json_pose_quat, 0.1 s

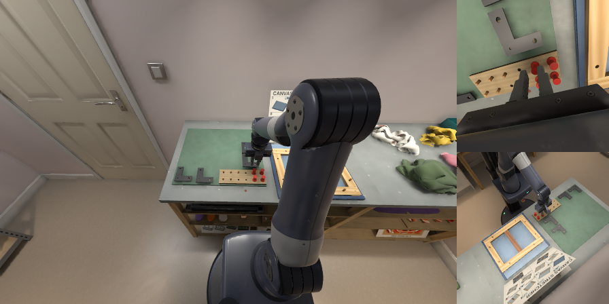R 461 37 92, 1 0 -100, 1 -100 0, 19. Base. Camera 19 155 682, 65 1 -76, 2 -100 0
{"arm": {"position": [0.461, 0.037, 0.092], "rotation": [0.002, 1.000, 0.003, 0.003], "gripper": 0.019}, "base": [0.000, 0.000, 0.000]}

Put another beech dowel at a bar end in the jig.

{"arm": {"position": [0.453, 0.086, 0.082], "rotation": [-0.001, 1.000, 0.004, 0.002]}}
